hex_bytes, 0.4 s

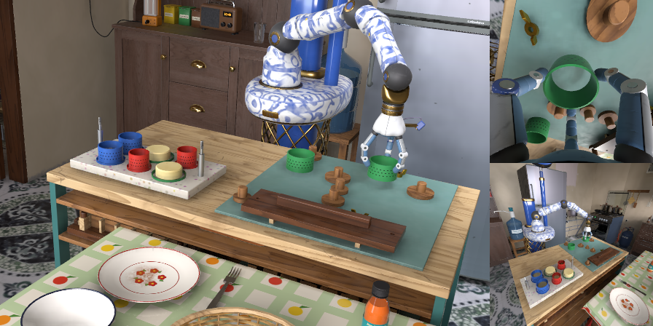R 436 618 1588, 0 100 0, -42 0 -91, 77, tips 0 -48 147, 40 24 146, -40 23 146. Base. Camera 698, 2 38 93, 100 -6 0

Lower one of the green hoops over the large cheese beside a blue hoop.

4AC9115588008008008F7800800800800800800800800800800800800
